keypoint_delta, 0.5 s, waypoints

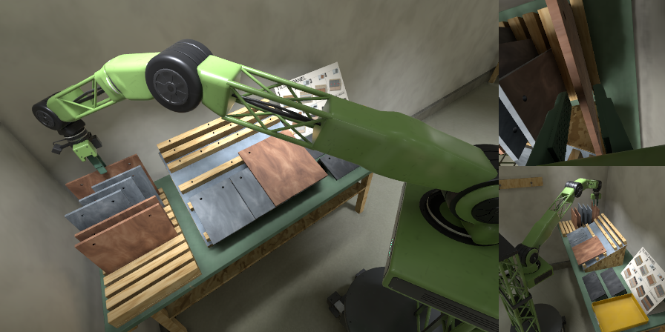R -609 495 637, 1 100 0, -52 0 86, 29. Camera 712, -10 65 75, 99 15 0

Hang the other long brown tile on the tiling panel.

R500515500484500525514499475
